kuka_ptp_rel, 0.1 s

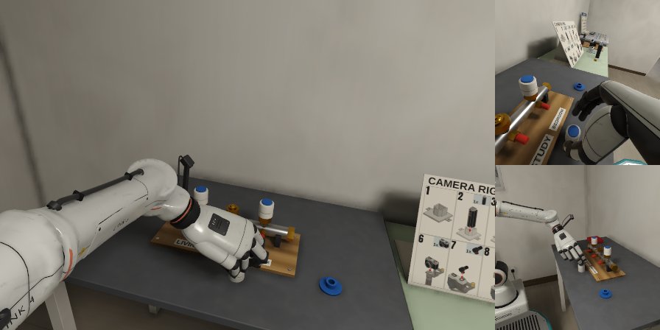R joints 4 -15 122 -67 75 104, 516 -186 78, 41 -10 -91, -22 -98 1, 56, tips 21 28 177, 34 105 178, 9 105 178, -14 57 94, -30 55 85. Torso joints 223. Base. Camera -55 -201 595, 90 0 -44, 4 -100 8

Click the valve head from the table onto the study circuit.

PTP_REL {A1 0.22, A2 0.34, A3 0.63, A4 0.00, A5 -1.00, A6 0.96}
GRIP(51.0)
SET_thumb({thumb_x -0.2, thumb_y 4.9, thumb_z 0.0})
SET_index({index_x 0.0, index_y -4.0, index_z 0.0})
SET_middle({middle_x 0.0, middle_y -5.4, middle_z 0.8})
